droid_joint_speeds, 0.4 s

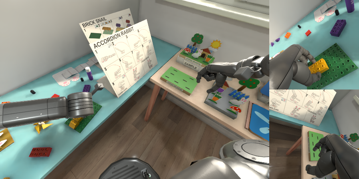R joints 45 139 -52 135 113 -26 6, 300 -439 934, 0 1 -100, 100 0 0, 28, tips 15 17 124, 15 76 125, 6 44 74, -10 40 66, -21 39 60. L joints 91 24 -100 117 51 -107 132, 444 92 774, 0 0 -100, -78 -63 0, 15, tips 15 -26 124, 16 -67 125, 6 -45 63, -10 -43 56, -22 -42 51. Torso joints 192. Base. Camera 141 -33 1269, 56 -28 -78, -38 -92 6

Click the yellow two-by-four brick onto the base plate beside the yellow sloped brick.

[0.01, 0.00, 0.00, 0.00, 0.01, -0.01, -0.01, 0.70, 0.000, 0.000, 0.000, 0.000, 0.000, 0.000, 0.000, 0.000, 0.000, 0.000, 0.000, 0.000, 0.000, 0.000, 0.000, 0.06, -0.01, -0.06, 0.00, 0.04, 0.05, 0.04, 1.00, 0.000, 0.000, 0.000, 0.000, 0.000, 0.000, 0.000, 0.000, 0.000, 0.000, 0.000, 0.000, 0.000, 0.000, 0.000, -0.002, 0.000, 0.000, 0.000]
